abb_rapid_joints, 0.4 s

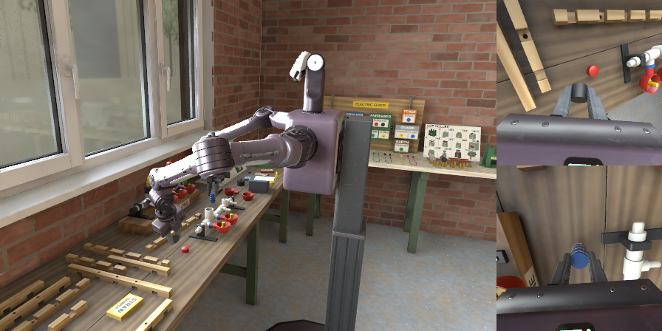R joints 95 34 -123 66 -63 15 34, 587 -292 68, 1 0 -100, -100 -1 -1, 27. L joints 102 62 -125 98 -47 20 -71, 487 259 98, 6 -42 -91, -33 -86 38, 25. Torso joints 740. Base. Camera -122 1257 692, 31 -91 -27, -95 -32 2
T_ROB_R: MoveAbsJ [94.6,33.8,-122.8,66.1,-62.8,15.0,34.4], vmax, fine, tool0;
T_ROB_R: g_MoveTo 27.2;
T_ROB_L: MoveAbsJ [101.6,62.3,-124.8,98.0,-47.2,20.1,-70.7], vmax, fine, tool0;
T_ROB_L: g_MoveTo 25.2;
Set_torso [740.1];
Set_base [0.0,0.0,0.0];

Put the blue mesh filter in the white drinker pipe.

T_ROB_R: MoveAbsJ [104.1,33.7,-118.3,81.6,-71.1,14.2,46.9], vmax, fine, tool0;
T_ROB_R: g_MoveTo 0.3;
T_ROB_L: MoveAbsJ [101.8,62.3,-124.8,98.0,-47.4,20.1,-70.7], vmax, fine, tool0;
T_ROB_L: g_MoveTo 0.0;
Set_torso [739.1];
Set_base [0.0,0.1,0.0];
